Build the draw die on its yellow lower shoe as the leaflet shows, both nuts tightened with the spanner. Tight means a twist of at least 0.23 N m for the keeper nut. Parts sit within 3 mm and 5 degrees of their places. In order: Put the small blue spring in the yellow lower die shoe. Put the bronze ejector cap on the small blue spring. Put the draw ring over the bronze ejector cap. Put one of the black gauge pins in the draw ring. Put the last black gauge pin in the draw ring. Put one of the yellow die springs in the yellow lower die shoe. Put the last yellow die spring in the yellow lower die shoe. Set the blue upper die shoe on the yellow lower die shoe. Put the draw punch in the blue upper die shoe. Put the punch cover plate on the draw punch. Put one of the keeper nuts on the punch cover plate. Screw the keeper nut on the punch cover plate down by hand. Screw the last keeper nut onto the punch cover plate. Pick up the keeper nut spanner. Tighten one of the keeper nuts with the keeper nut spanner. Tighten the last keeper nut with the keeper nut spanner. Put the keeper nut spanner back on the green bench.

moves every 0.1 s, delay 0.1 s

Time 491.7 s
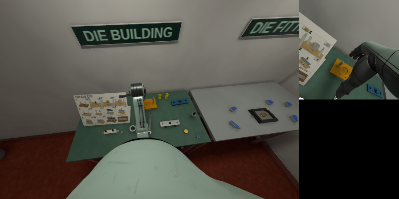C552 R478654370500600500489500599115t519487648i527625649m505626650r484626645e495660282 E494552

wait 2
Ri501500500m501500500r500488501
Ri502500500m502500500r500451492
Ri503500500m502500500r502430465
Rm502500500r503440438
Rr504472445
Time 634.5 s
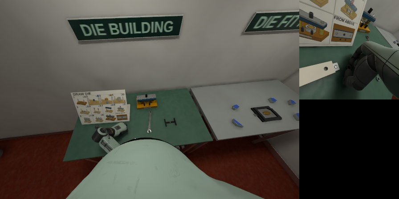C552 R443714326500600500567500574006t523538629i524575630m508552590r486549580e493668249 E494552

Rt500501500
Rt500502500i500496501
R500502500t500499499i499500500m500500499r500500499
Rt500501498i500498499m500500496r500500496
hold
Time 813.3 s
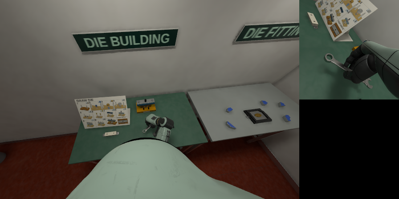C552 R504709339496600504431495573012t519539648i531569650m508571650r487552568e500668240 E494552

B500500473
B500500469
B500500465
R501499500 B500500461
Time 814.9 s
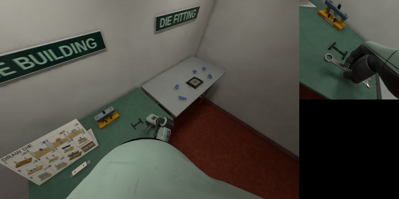C552 R504709339496600504431495573012t519539649i531569650m508571650r487552568e501668240 E494552

B500500430
B500500430
B500500431
B500500431
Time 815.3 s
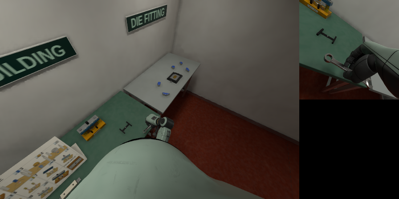C552 R504709339496600504431495573012t519539649i531569650m508571650r487552568e501668240 E494552

B500500432
B500500433
B500500435
B500500436
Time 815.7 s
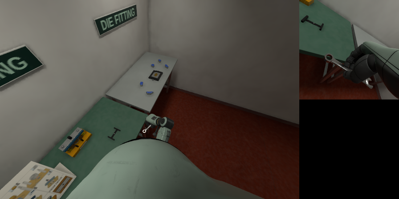C552 R504709339496600504431495573012t519539649i531569650m508571650r487552568e501668240 E494552

B500500438
B500500441
B500500444
B500500447
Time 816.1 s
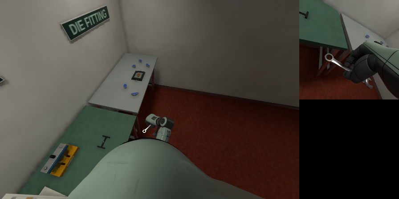C552 R504709339496600504431495573012t519539649i531569650m508571650r487552568e500668240 E494552

B500500450
B500500454
B500500458
B500500461
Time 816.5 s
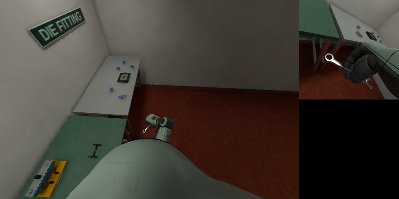C552 R504709339496600504431495573012t519539649i531569650m508571650r487552568e500668240 E494552

B500500465
B500500470
B500500474
B500500478
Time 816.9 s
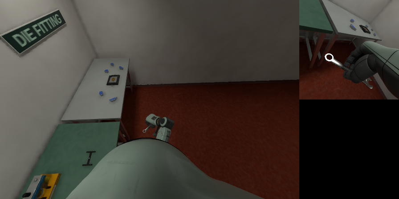C552 R504709339496600504431495573012t519539649i531569650m508571650r487552568e500668240 E494552

R499500500 B500500483
B500500488
B500500493
Rt504518494i498490496 B501500498
